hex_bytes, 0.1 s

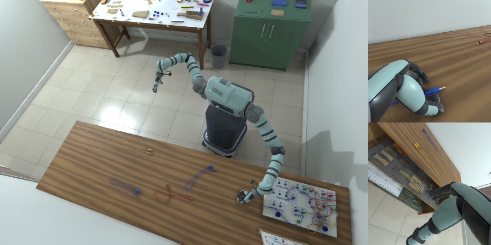R -376 1254 1001, -12 99 9, -56 1 -83, 81, tips 13 -10 103, 18 89 104, 3 90 105. L 198 1437 151, -62 73 29, 43 0 90, 17, tips 14 -19 91, 14 -60 92, 5 -37 62. Base. Camera 1446, -11 88 46, 99 13 0

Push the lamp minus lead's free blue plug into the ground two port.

8008008008008008000008008008008008008008008008007F180081F800800800CA7800800800800800800800800800800800800
